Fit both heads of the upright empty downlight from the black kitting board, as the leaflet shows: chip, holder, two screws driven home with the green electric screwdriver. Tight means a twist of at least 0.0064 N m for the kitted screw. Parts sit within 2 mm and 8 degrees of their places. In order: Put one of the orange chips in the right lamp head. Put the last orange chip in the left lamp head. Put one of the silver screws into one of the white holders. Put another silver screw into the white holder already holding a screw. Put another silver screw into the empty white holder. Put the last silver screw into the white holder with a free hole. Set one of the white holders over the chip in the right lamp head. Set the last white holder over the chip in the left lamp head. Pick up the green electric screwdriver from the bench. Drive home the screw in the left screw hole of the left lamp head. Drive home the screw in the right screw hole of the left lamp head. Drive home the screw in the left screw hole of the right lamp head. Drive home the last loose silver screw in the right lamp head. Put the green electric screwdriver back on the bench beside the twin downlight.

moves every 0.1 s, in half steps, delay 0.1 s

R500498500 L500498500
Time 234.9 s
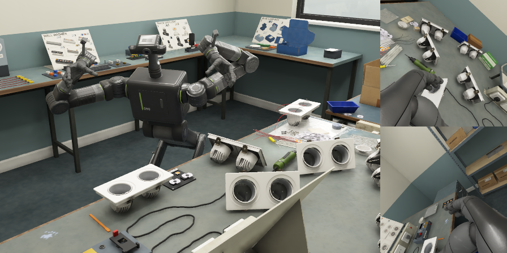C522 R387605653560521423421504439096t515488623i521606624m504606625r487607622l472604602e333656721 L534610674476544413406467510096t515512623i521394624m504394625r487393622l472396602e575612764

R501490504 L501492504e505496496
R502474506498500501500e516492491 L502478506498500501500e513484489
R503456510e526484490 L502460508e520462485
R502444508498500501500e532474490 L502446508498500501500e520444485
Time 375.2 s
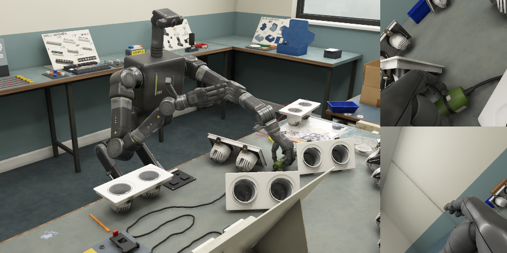C522 R529615651582485555549468419096t515488623i521606624m504606625r487607622l472604602e423687648 L601696636499600501421498561033t515478624i524430626m506430625r490460562l479461556e555642725

Lr500500497l500500498
hold
L501494504499500503500r500499497l500500498
L501490504495500504500
L502480508487500511500e522498524
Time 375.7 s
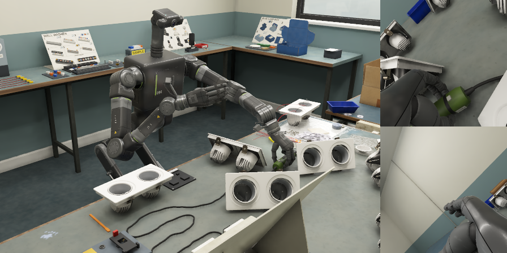C522 R529615651582485555549468419096t515488623i521606624m504606625r487607622l472604602e423687648 L601696636498600501421498561032t516478624i524431625m506431625r490459559l479460553e555642725

L504470511480500515500r500499498l500499499
L509456516473500521500
L512448519470500524500
L516438522468500525500r499499499l500499499
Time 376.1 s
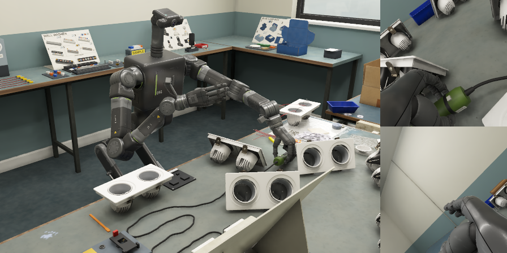C522 R529615651582485555549468419096t515488623i521606624m504606625r487607622l472604602e423687648 L602690637487598487421498562032t516478624i524431625m506431625r490458557l478459552e560642732

L517436526468500525500
L520436529468500525500
L522438531468500525500
L524442534467500523500
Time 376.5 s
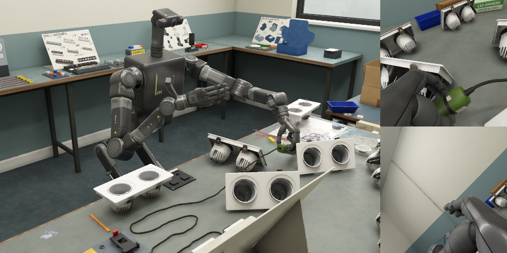C522 R529615651582485555549468419096t515488623i521606624m504606625r487607622l472604602e423687648 L605678641471590466421498562032t515478624i524431625m506431625r490458556l478458551e566644743

L524444536468500525500
L527446540468502525500
L530448541468502525500
L531450545467500523500
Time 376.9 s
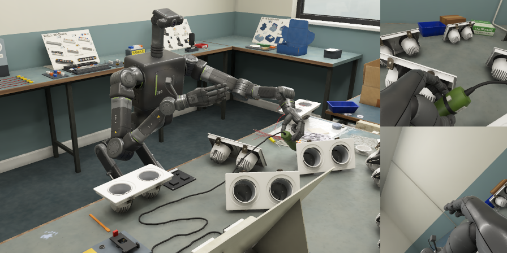C522 R529615651582485555549468419096t515488623i521606624m504606625r487607622l472604602e423687648 L610668647458575449422499563032t515478624i524431625m506431625r490458556l478458551e570647752

L532452547468500525500
L532448547468500525500
L532444547470500524500
L530432543471500522500e510490518
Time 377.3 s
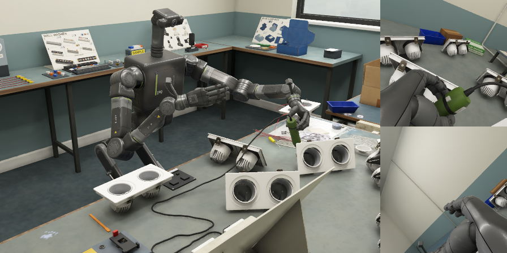C522 R529615651582485555549468419096t515488623i521606624m504606625r487607622l472604602e423687648 L616658655447554435422499563032t514478624i524431625m506430625r490458556l478458551e571649758

L528418541474500519500e511478513
L524404536478500516500e513470506
L519394532481500514500e513462500
L514396525485502513500t505477494i498512497m500511496r500499500e513458496
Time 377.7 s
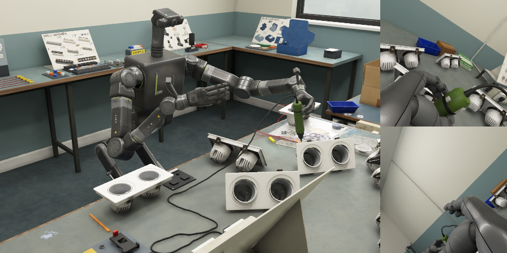C522 R529615651582485555549468419096t515488623i521606624m504606625r487607622l472604602e423687648 L622641663441535427422500563032t513478624i524431625m506430626r490458556l478458551e572646762

L513394521488500510500
L510410518490500507500
L506432513493500504500
L501462508
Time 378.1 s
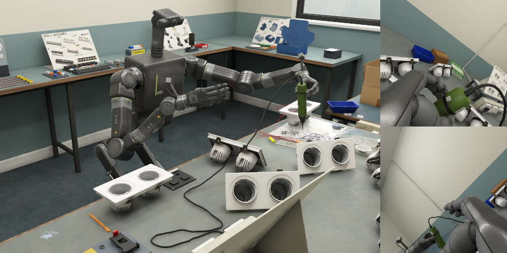C522 R529615651582485555549468419096t515488623i521606624m504606625r487607622l472604602e423687648 L625623666439525425422500563032t514478624i523431625m506430625r490457556l478458551e575639762

L499482503498500501500
R498498501
Lt505476494m500511496
hold
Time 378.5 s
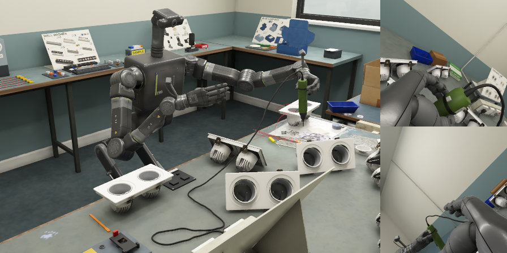C522 R530615651582485555549468419096t515488623i521606624m504606625r487607622l472604602e423687648 L625620667439524425422500563032t514478624i523431625m506430625r490457556l478458551e575637761

L496494501
hold
L494494500
L494494500
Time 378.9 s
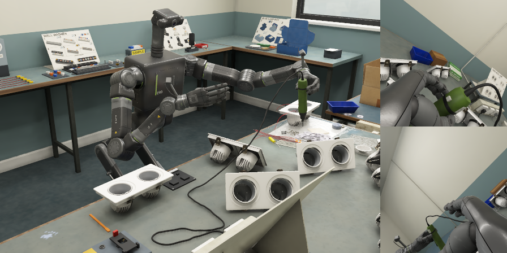C522 R530615651582485555549468419096t515488623i521606624m504606625r487607622l472604602e423687648 L625620667439524425422500563032t515478625i523431625m506431625r490457556l478458551e575637761

hold
hold
hold
hold
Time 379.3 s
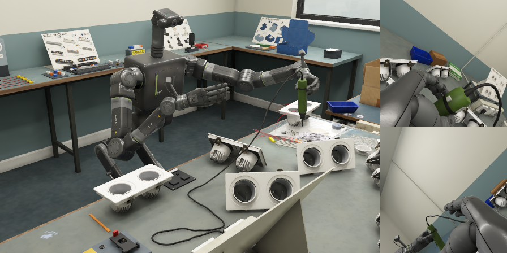C522 R530615651582485555549468419096t515488623i521606624m504606625r487607622l472604602e423687648 L625620667439524425422500563032t515478625i523431625m506431625r490457556l478458551e575637761

hold
Rt500502501i500498501m500497500r500497500l500498501 L483490499498496501500
Rt500505501i500495501m500495500r500495500l500497502 L467486494498492501500
Rt500504501m500495500r500495500 L442480489496484501500t506476493
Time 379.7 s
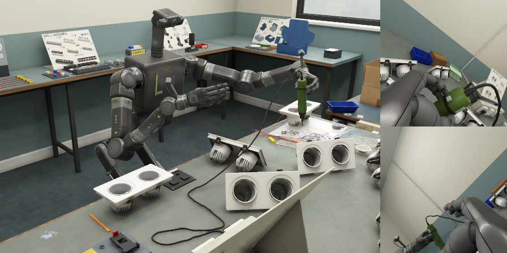C522 R530615651582485555549468419096t515490624i521603625m504604625r488604622l472603603e423687648 L622619666441524423421500561032t515478625i523431625m506431625r490457556l478458551e575640764

Rt500506501i500494500m500495500r500495500 L422476485492478502500
Rt500503500i500497500m500499500r500496500l500497502 L402472481490472503500
Rt500510502i500496501m500498500r500497500l500496502 L388466477489470504500
Rt500501500i500499500r500499500l501500500 L381462475489470504500
